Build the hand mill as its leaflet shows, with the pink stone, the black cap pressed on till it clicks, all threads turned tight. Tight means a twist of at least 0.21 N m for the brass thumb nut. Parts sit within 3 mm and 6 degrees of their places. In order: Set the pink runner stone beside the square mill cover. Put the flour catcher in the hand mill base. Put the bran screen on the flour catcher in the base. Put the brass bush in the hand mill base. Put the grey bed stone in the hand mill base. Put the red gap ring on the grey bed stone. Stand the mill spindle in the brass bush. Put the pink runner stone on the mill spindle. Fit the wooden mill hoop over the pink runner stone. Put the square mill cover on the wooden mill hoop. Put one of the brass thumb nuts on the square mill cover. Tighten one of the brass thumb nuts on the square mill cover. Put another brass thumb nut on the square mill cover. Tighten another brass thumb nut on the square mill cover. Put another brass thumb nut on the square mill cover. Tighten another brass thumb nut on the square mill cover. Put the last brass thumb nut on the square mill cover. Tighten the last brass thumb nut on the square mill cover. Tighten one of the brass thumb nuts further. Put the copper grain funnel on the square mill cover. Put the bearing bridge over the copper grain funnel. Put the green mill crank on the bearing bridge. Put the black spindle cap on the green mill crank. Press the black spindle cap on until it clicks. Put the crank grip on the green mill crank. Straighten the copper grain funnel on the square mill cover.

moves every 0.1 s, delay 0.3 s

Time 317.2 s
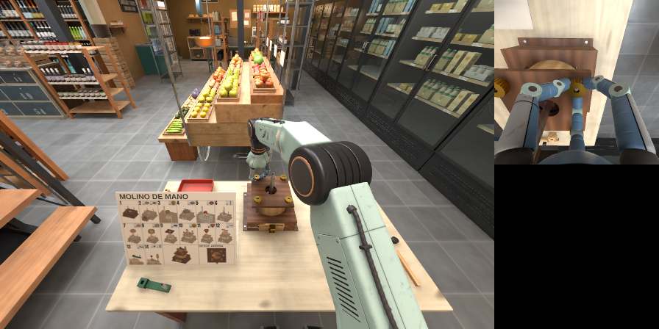C541 R512638384500600500552500585022t500481645i518508645m485510645e537551304 E500541

R498498502501531500500
R498498503500519501500
Rt501528483i459486470m528478475
hold
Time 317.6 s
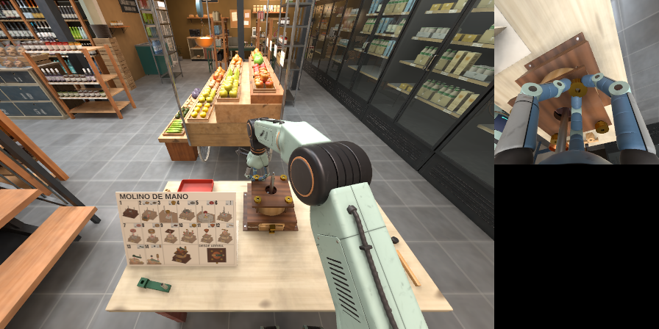C541 R512638383501600500586500551021t500482645i520505645m486508644e537551304 E500541

R499498503501501500500t501528483i459488470m527477475
hold
hold
R499498503501514500500t501528483i458489470m527476475
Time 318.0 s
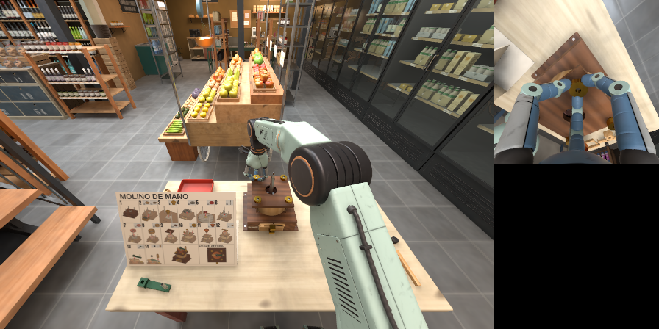C541 R512638383500600499593500537021t500482645i521505645m486509644e537551304 E500541

R499498503501526500500
R499498502500519500500
Rt501526483i460493471m529472472
hold
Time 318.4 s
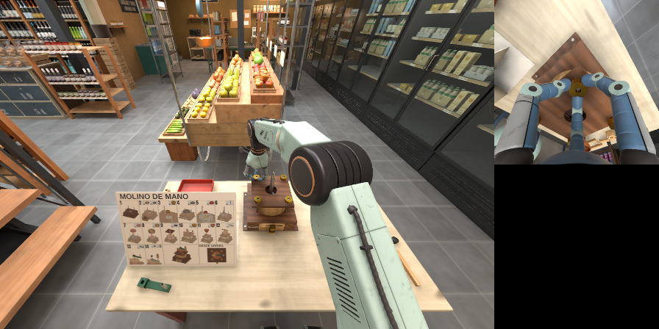C541 R512638383500600500596500529021t500482645i520504645m486510644e537551304 E500541

Rt501526483i459495471m528469471
Rt501526484
R501498500
Rt501526483i458496470m528468471
R502497500t501526483i458497470m527468471
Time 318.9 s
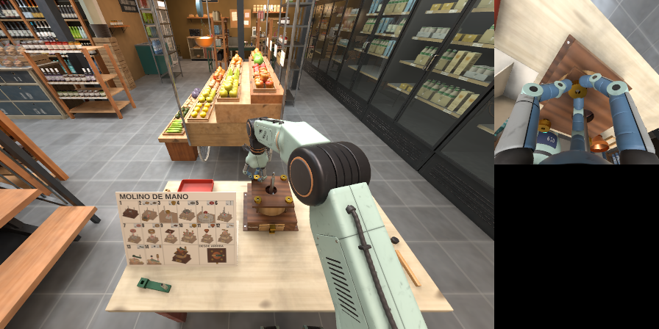C541 R511637384500600499599500514020t500484644i518503645m485513645e537551304 E500541

Rt501526484m527467471
Rt501526484i458498471
Rt501526484i458499471
Rt501526483m527467470
R501497499t501515492i472498485m521480485
R501497499500502500500t500502499i497499499m502498499
Rt500498500i502500500m499501500
Rt500497500i503502500m497501500
Rt500494500i506506500m494502500
Rt500492501i507508501m492502501
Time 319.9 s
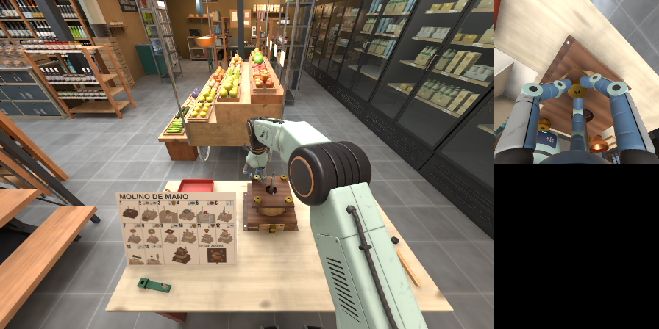C541 R512637384500600499599500514022t500482645i518503645m484513645e537551304 E500541

Rt500493501i505509501m494501501
Ri501506501
hold
hold
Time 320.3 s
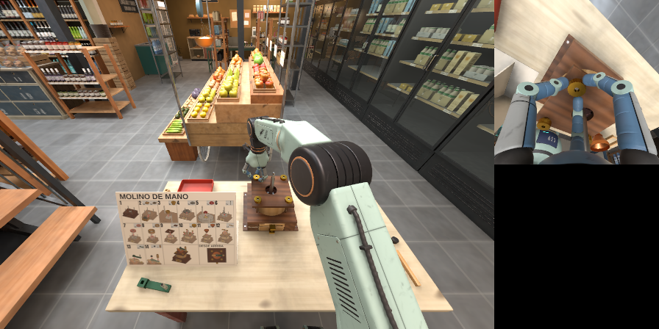C541 R512637384500600500599500513034t500476645i524508645m479515646e537551304 E500541

Ri500501500
hold
R499501500
R499502500
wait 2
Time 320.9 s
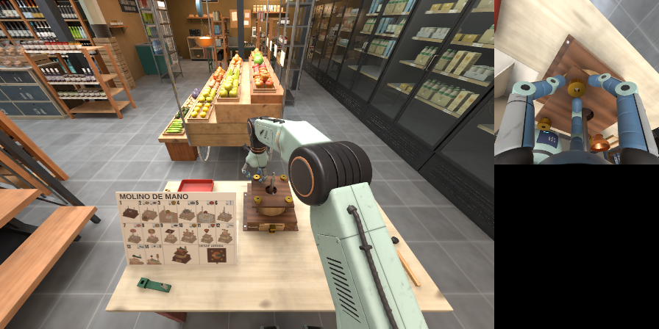C541 R512637384500600500599500512041t500472646i525514646m476515646e537551304 E500541

R500487500
R500473500
R500460499
R500453498500497500500
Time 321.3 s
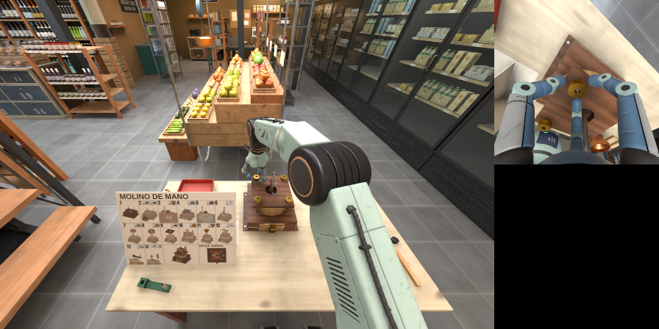C541 R511637384500600499599500512041t500472646i525514646m476515646e537551304 E500541

R500455494500488500500
R500460491500479500500
R500475489500472500500
R500490488500467500500
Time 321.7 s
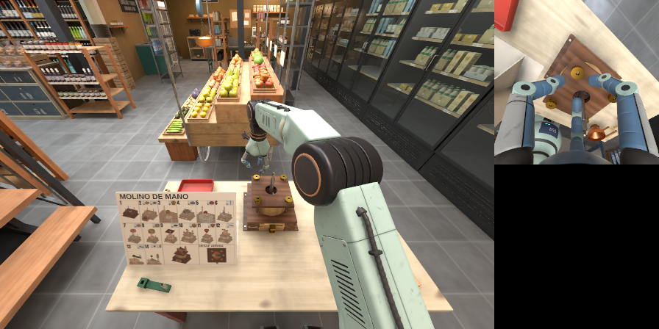C541 R511619383500600500599500517041t500472646i525514646m476515646e537547301 E500541

R500497489499466500500
R500499490499465500500
R501500490500465500500
R501501491500466499500
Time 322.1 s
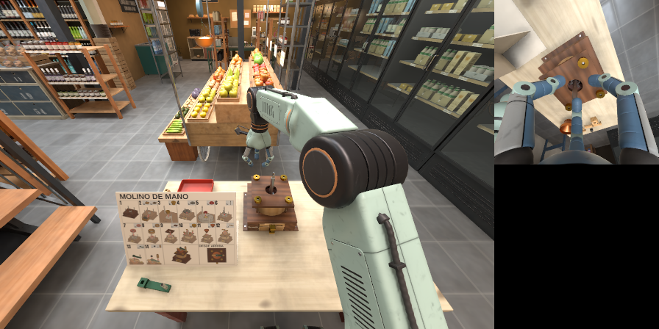C541 R511610378500600500582500557041t500472646i525514646m475515646e538541296 E500541

R500500491500466499500
R499501491500466500500
R500500492500466500500
R500500492500466500500
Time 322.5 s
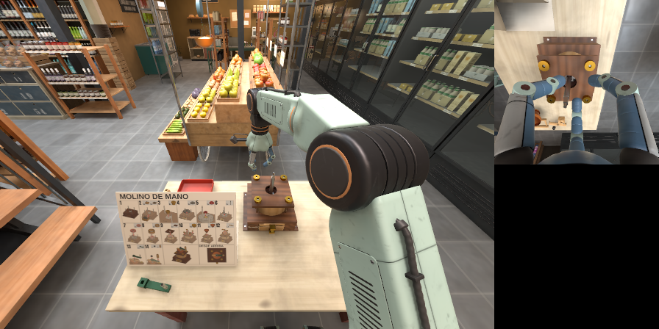C541 R512610374500600500542500591041t500472646i525514646m475515646e539537292 E500541

R500500492499465500500
R500500492499465500500
R500501492500466500500
R500501492500466500500
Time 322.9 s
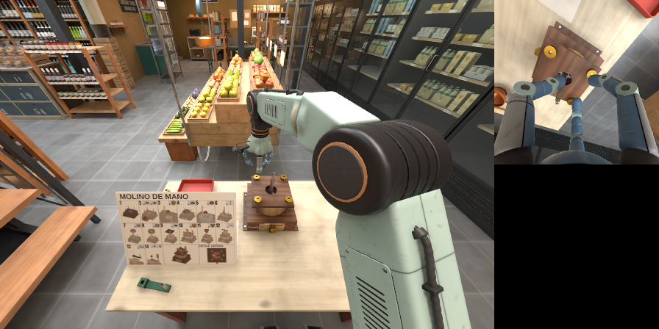C541 R512610370500600500491500600041t500472646i525514646m475515646e540534289 E500541

R500501492500466500500
R500502492500466500500
R500501492500466500500
R500501492500465499500
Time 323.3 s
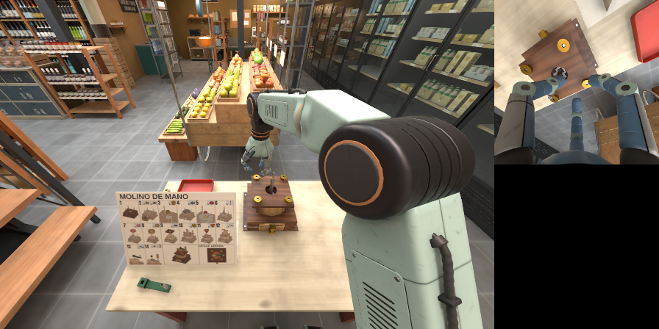C541 R512610367500600500442500582041t500472646i525514646m475515646e541531287 E500541

R500501492500465499500
R500501491500466500500
R500501491500466500500
R500501491500466500500
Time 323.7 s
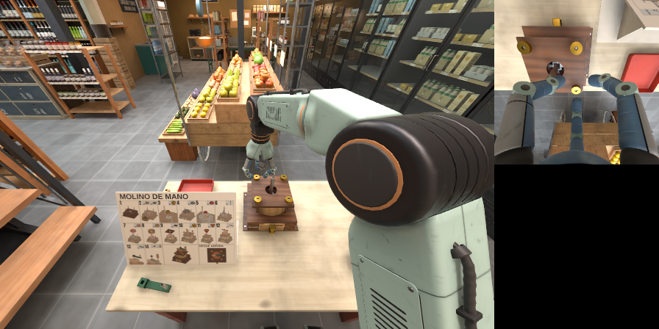C541 R512611363500600500409500542041t500472646i525514646m475515646e541529284 E500541

R500502490500466500500
R500502490500466500500
R500505489500466500500
R500510488500467499500
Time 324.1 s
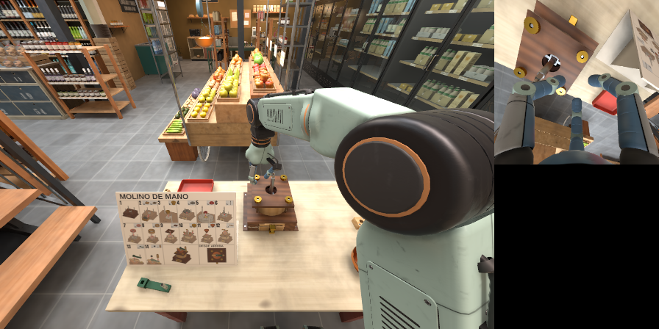C541 R512611359500600500400500491041t500472646i525514646m475515646e542527281 E500541

R500523489500473499500
R500535491499481500500
R500534495499491500500
R500525499500497500500
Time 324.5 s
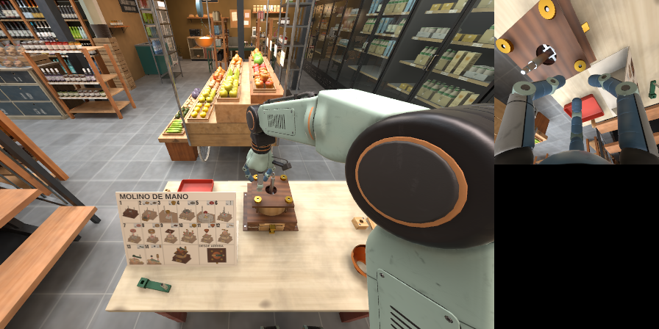C541 R512615355500600500417500444041t500472646i525514646m475515646e543525278 E500541

R500512500
R500504500
hold
hold
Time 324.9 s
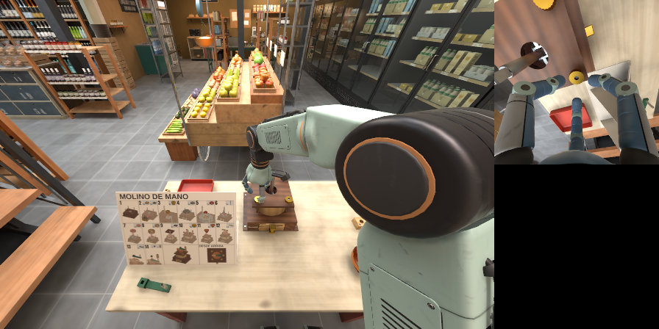C541 R512628352500600499425500434041t500472646i525514646m475515646e542526280 E500541

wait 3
R500510500
R501519500
R501520500
R500516500
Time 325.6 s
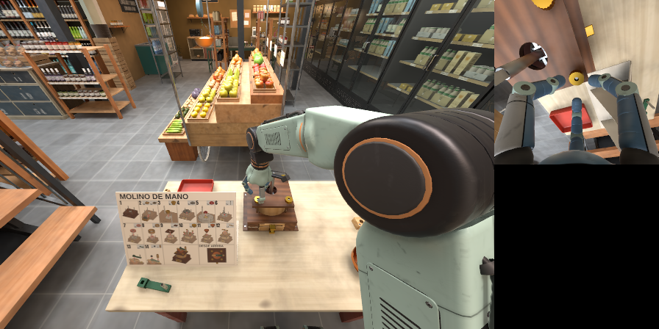C541 R512628353500600500425500434041t500472646i525514646m475515646e542527280 E500541

R500509500
R500503500
hold
hold
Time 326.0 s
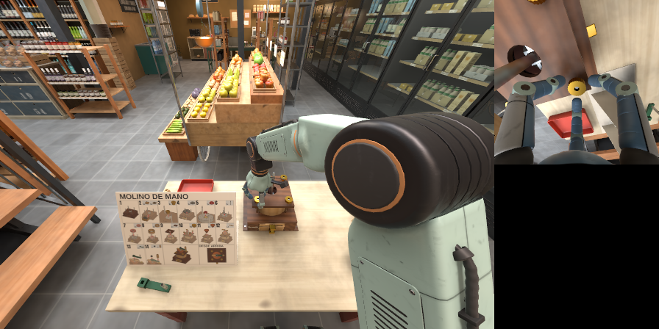C541 R512636353500600500425500434041t500472646i525514646m475515646e541529283 E500541

Rt500511500i490494500m509494500
hold
R500500500500499500500t500511500i490494500m510494500
R500500500500496500500t500502499i496498498m504498498
R500500500500481500500t500513493i482490489m517490490
R500501500500464500500t500523486i471483478m528484479
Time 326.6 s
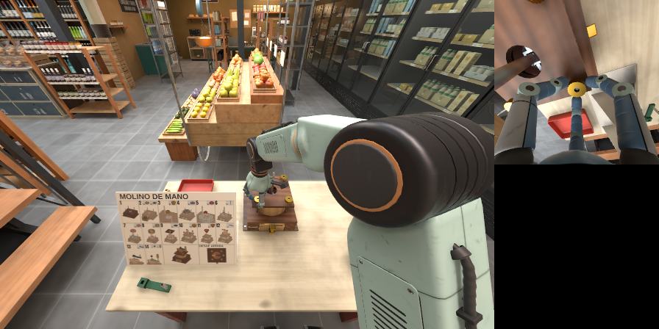C541 R512637353500600500425500434028t500479646i520511647m481511647e541529283 E500541

R500500500500456500500t500522488i473484481m526486482
R499499500500458500500t500523486i471482478m529484478
R499499500500474500500t500526484i468481475m532482475
R500499500501491500500t500528482i465480471m535480471
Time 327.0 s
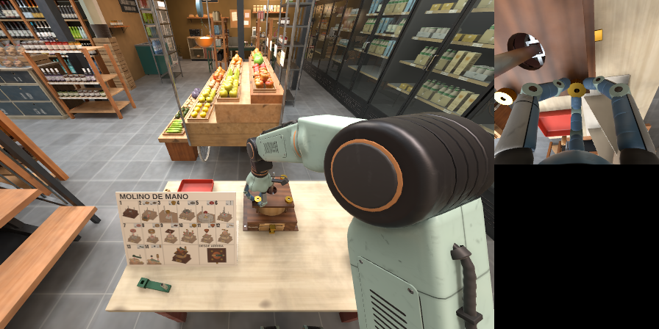C541 R512637353500600500447500415023t500481646i517510646m483509646e541529283 E500541

Rt500528482
R500499500500500500500t500526484i467481474m532481474
Rt500520488i473485481m526485481
R499499500500504500500t500519490i475486483m525485483
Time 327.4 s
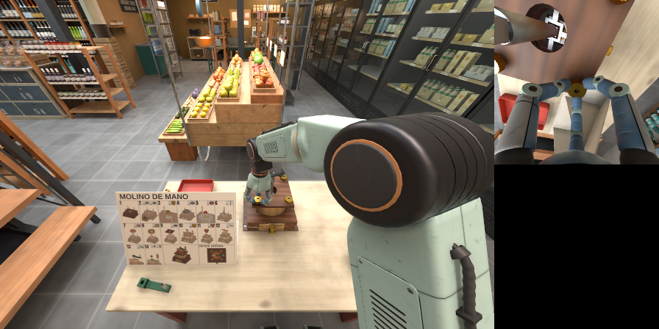C541 R512637353500600500485500401022t500482645i517509645m484509645e541529283 E500541

R499499500500524500500
R500499500500544500500t500521488i472485481m527484481
R500499500500555500500t500524486i469483477m530482477
R500499500500557500500t500527483i466482473m533480473
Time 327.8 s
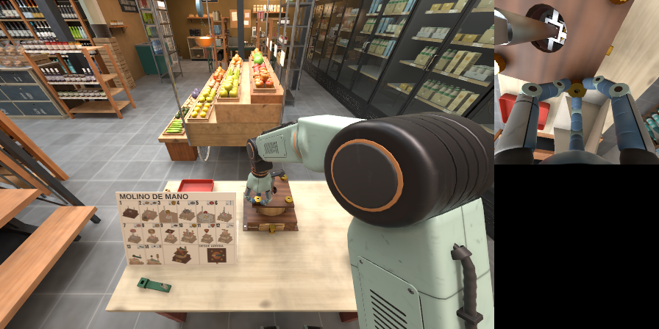C541 R512637353500600500482500402022t500481645i517509645m484510645e541529283 E500541

R500499500500556501500t500528482i464481471m534479471
R499499500500556501500
R499499500500556500500i464482471
R499499500500557500500
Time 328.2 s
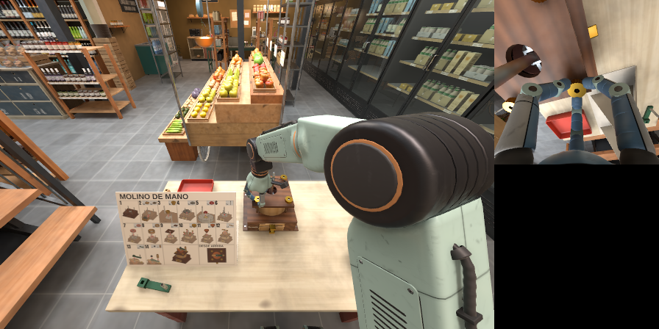C541 R512637353500600500420500440022t500482645i517508645m484510645e541529283 E500541

R499499501500555500500
R499499501500555500500
R499499501500556500500
R500499501500556501500
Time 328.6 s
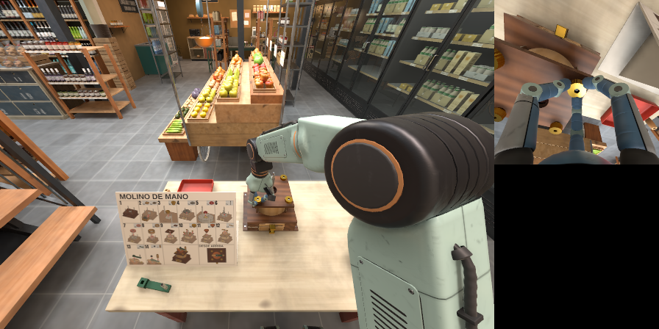C541 R512637352500600500402500521021t500482645i517508645m484510645e541529283 E500541

R500499501500556501500
R500499501500556500500
R500499501500556500500
R500499501500555500500
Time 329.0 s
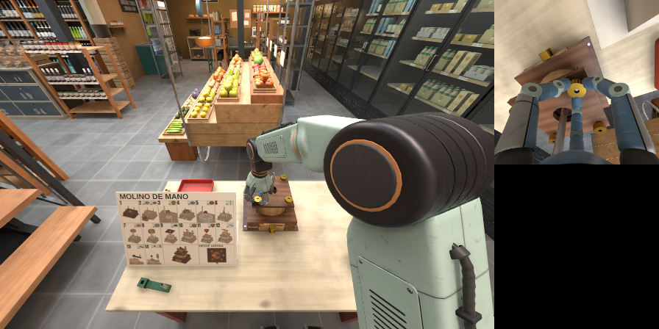C541 R512637352500600500451500587021t500482645i517508645m484509645e541529284 E500541

R500498501500546500500
R500498501501537500500
R500499501501533500500
R500499501500532501500
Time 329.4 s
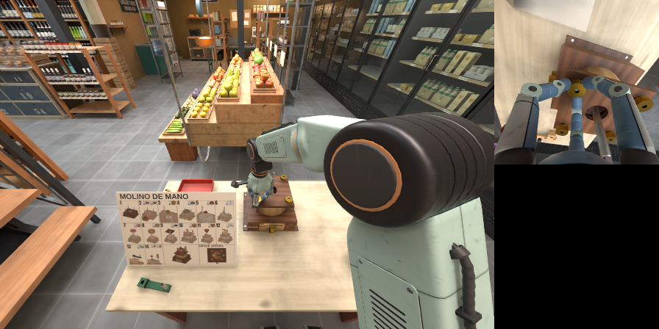C541 R512637352500600499532500595021t500482645i517508645m484510645e541529284 E500541

R500498501500533501500i464483472m534478471
R500498501500532500500
R500499501500532500500
R500499500500530500500
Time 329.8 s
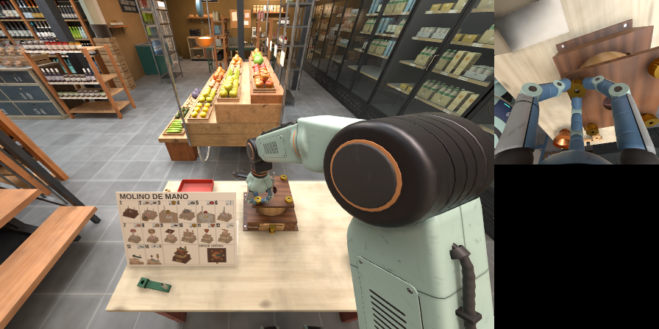C541 R512637353500600500576500565021t500482645i517509645m484509645e541529284 E500541

R500498500501518500500
Rt500526484i467484475m532480474
R500498500500501500500t500521489i473487482m527483481
Rt500524486i469485478m530481477
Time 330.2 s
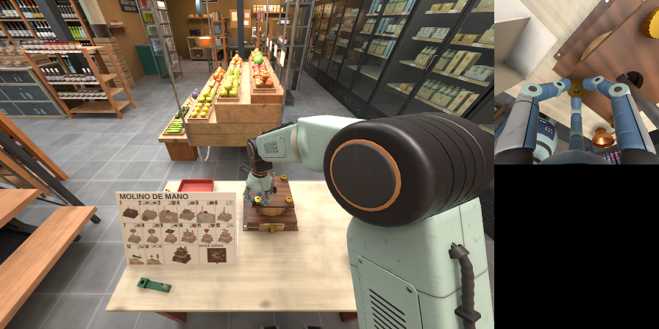C541 R512637353500600500597500524021t500482645i516509645m483509645e541529284 E500541

Rt500527484i466483474m533479473
R500499500500502500500t500528482i465482472m534479470
R500499500500514500500
R500498500500526500500
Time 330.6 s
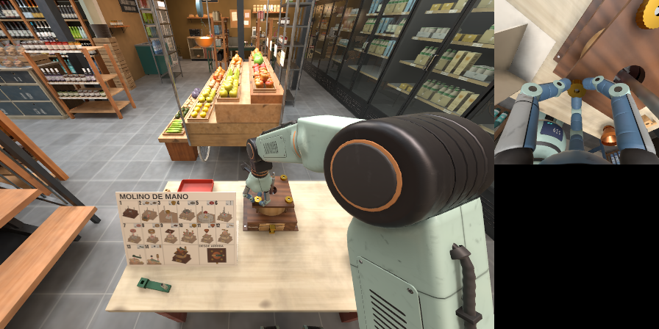C541 R512637352500600500598500518022t500482645i517509645m483509645e541529283 E500541

R500498500500530500500
R500498500500532500500
R500498500501532500500i463486472m532476471
R500498500501532500500
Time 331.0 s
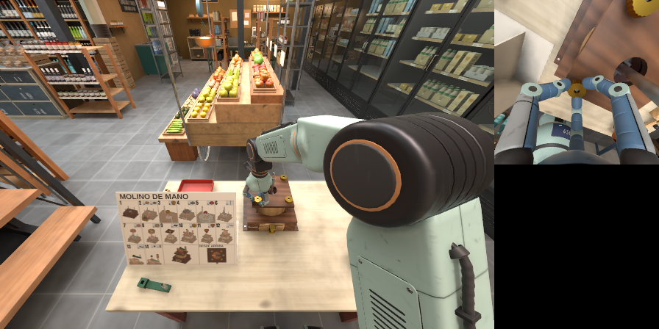C541 R512637352500600500600500499021t500482645i517508645m484510645e541529284 E500541

R501498500500532500500i460490472m529472471
R501498500500529500500m529470470
R501498500500519500500i459493472m528468470
hold
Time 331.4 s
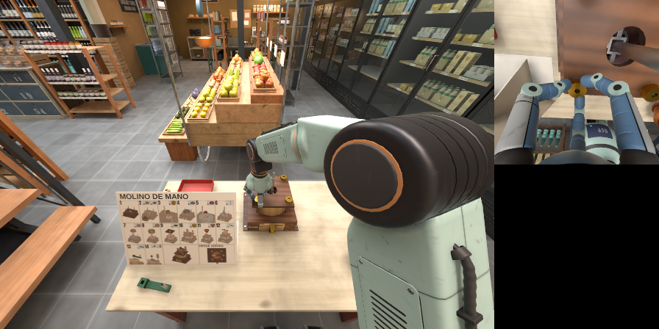C541 R512637352500600500588500452021t500483644i519504645m487514645e541529283 E500541

Ri459496472m527466469
hold
Rt500521488i466495479m525472475
Rt500507497i489497496m509491495
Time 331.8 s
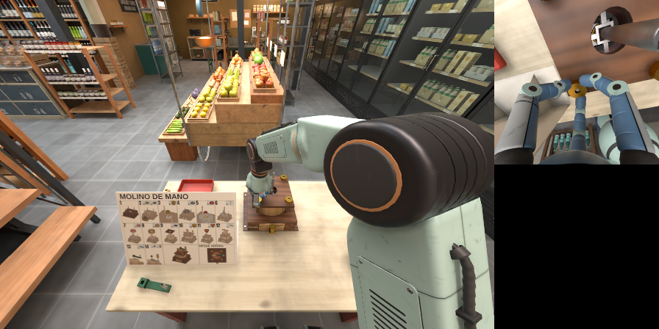C541 R512637353500600500572500430022t500483644i519502645m488515645e541529283 E500541

Rt500499500i501500500m499501500
Rt500497500i502502500m497502500
Rt500496500i503503500m496502500
Rt500492500i505507500m491501500
Rt500491501i504510501m491498501
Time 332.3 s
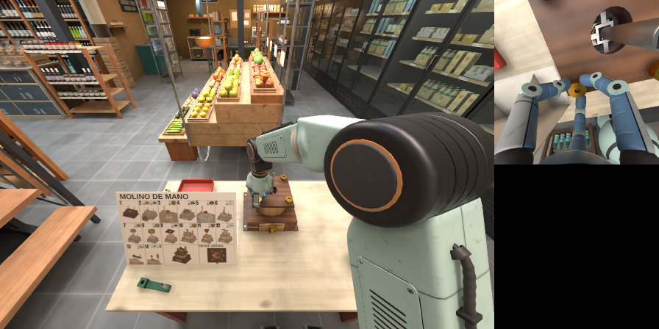C541 R512637353500600500572500430024t500481645i521502645m487516645e541529283 E500541

Rt500495501i502508501
Rt500498501i500505501m496498501
Rt500500501m498499501
hold
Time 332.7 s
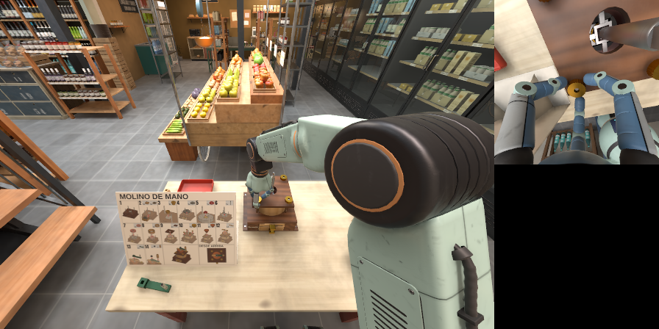C541 R512637353500600500571500430037t500473645i525509646m480517645e541529283 E500541

Ri500501500
hold
R500498500t500494500i505504500m494502500
R501489500t500482500i515509500m484508500
R504479498t500471500i525515500m475514500
R517477491500501500500t500465500i531518500m469518500
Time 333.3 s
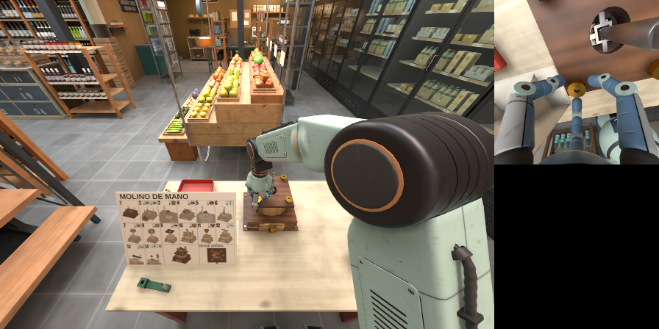C541 R512637353500600500571500430042t500471647i525514647m475515647e541529283 E500541

R532481484500502500500t500468500i530517500m470518500
R542489480500502500500m480512499
R546496478499503500500t500489499
R546500478499503500500
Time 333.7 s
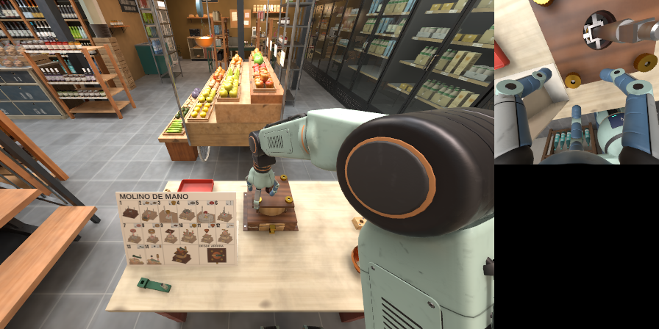C541 R516629351500600500571500429095t500443647i547527648m453527648e544526279 E500541

R547500478500503499500
R547500477500504499500t500500499
R547500477499504499500t500501500
R546501478499504499500
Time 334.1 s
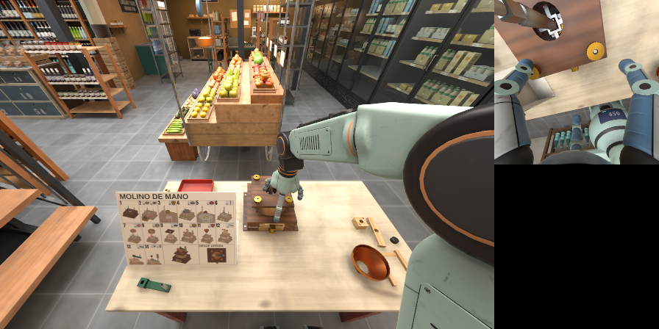C541 R535627342499600500568501427139t500422647i567538647m433539647e551519269 E500541

R545503478500504499500
R545509478500504499500
R545514478499504499500
R544519479499503499500
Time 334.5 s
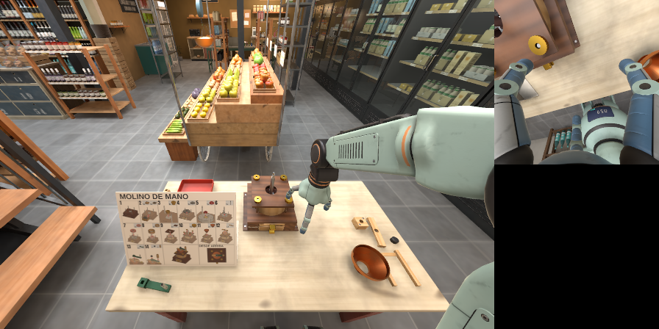C541 R556627333499600500563500423139t500422646i567538647m433539647e556515260 E500541

R543521480500503499500
R542522480500504499500
R543523479500504499500
R543523480500503499500
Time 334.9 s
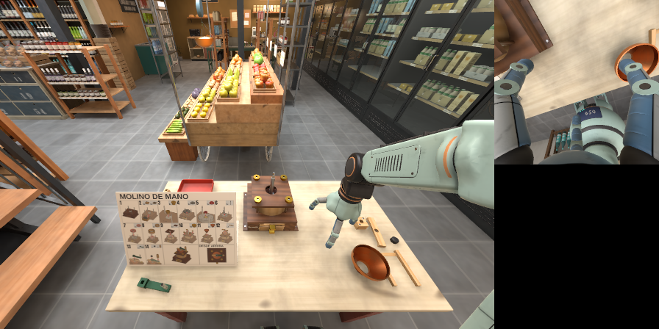C541 R576632323499600500559500419139t500422647i567538647m433539647e559514258 E500541

R542522480499502499500
R540521481499502499500
R537520483500502499500
R529515487
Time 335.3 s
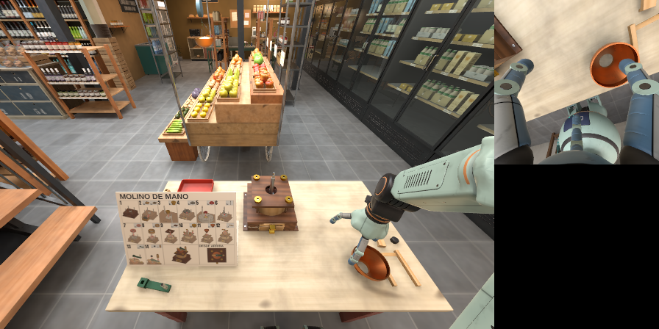C541 R594642315499600501554501416139t500422647i567538647m433539647e565516262 E500541

R521511490500501499500
R511506495
hold
hold
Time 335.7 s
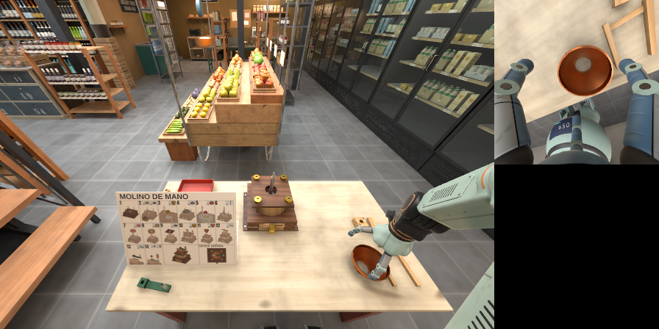C541 R610650308499600500552501415139t500422647i567538647m433539647e573520267 E500541

hold
hold
hold
hold
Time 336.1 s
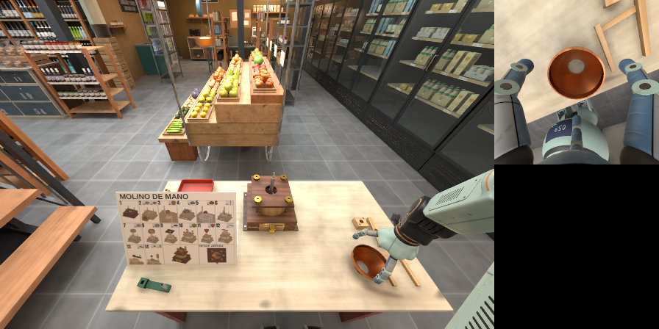C541 R613652306500600500552500414139t500422647i567538647m433539647e575520268 E500541

R499508500t500505500i497498500m504498500
R499516500
R500520500m504498500
R500520500t500502501i497498501m503498501
R499517499t500513503i482490503m518489503
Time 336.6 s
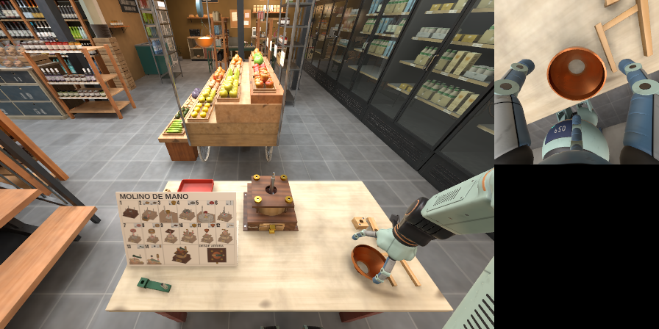C541 R612654306500600500552500414134t500425647i565537647m435538647e575521269 E500541

R499512499t500503501i494497501m507496501
R500506500500500500500t500514501i481489501m519489501
Rt500493497i508505497m491505497
Rt500493498i510506497m489506497
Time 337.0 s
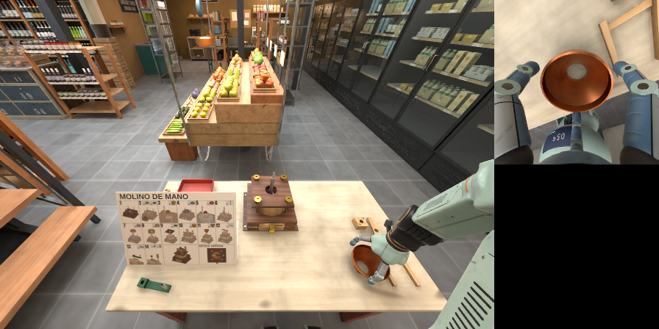C541 R612662306500600500552500414114t500434649i556532649m445532649e579525274 E500541

Rt500491498i511507497m487507497
Rt500496500i505503499m494503499
Rt500499500i500500499m500501500
Rt500511500i492495500m509495500
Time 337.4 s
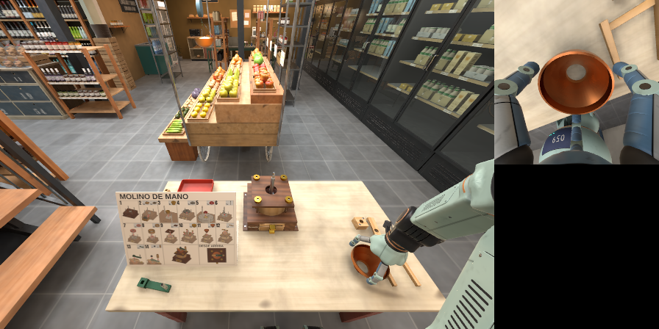C541 R612663306500600500552500414125t500429647i561535647m439535647e580525275 E500541

Rt500509500i489493500m512494500
Rt500510500i495497500
Rt500503500i495497500
Rt500499501i494496501m505497501
Rt500505502i484491502m513491502
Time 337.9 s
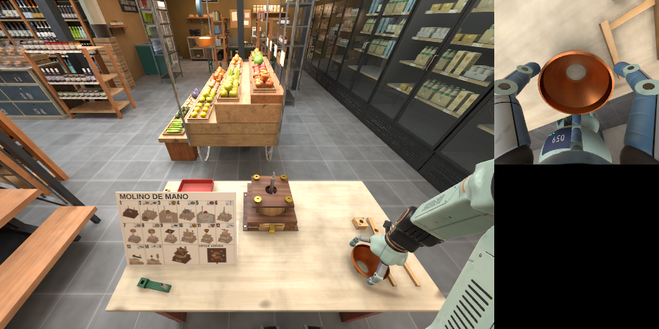C541 R612663306500600500552500414117t500434647i558533646m442533646e580525275 E500541

Rt500513501i478487500m521487500
Rt500514501i479489500m520489500
Rt500514501
hold
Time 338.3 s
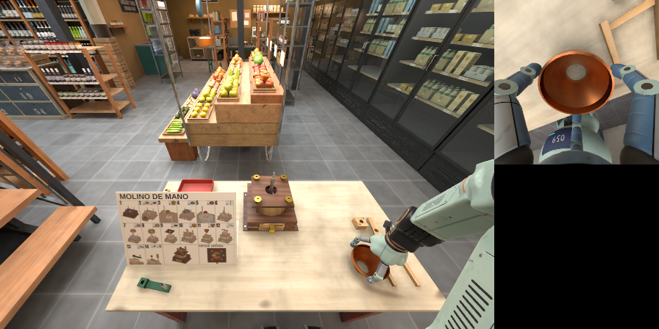C541 R612663306500600500552500414111t500434647i554531647m446531646e580525275 E500541

hold
R498488501i481489500
R495475504
R485467512
R474464519500499500500
R468464524500498500500
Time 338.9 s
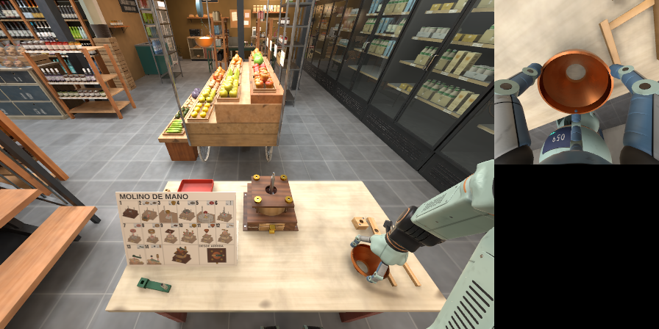C541 R612661306500600500552500414109t500435648i553530647m447530647e579524273 E500541

R466465526500498500500
R465466527500498501500
R465466527500498501500
R466466527500498501500t500513501i482489500m518490500
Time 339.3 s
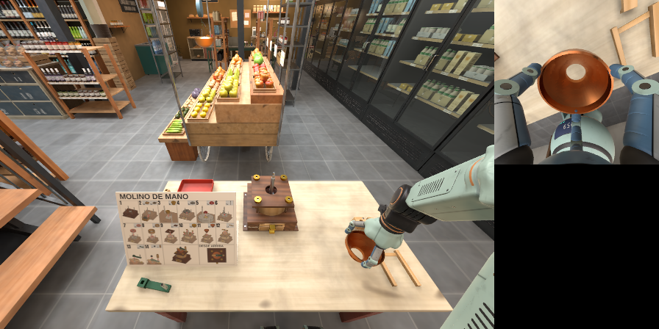C541 R602646314501600500553500415109t500435648i554530647m447530647e569518265 E500541

R466466527500498501500
R465466527500497501500
R465466526
R465466526501498500500
